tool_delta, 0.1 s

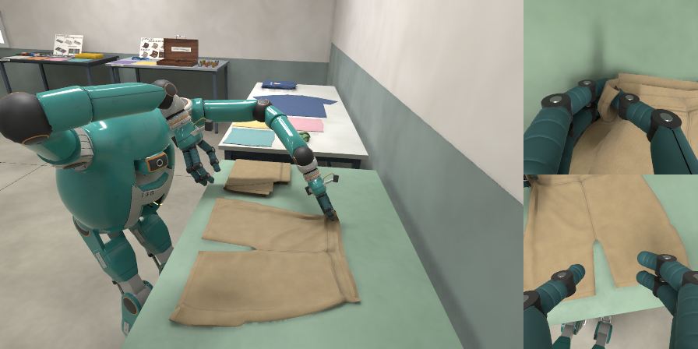R -125 391 786, 50 86 -11, -23 1 -97, 55, tips 0 -36 145, 12 36 147, -12 35 146. L 266 639 964, 45 82 -35, -10 -34 -93, 0, tips 0 5 145, 12 -6 147, -12 -5 147. Base. Camera 1479, 1 45 89, 100 -3 0

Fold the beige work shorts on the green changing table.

R500500500500500500501t500500500i500500500m500500500 L502495500502501498500t500470480i500524486m500524486 B494514485
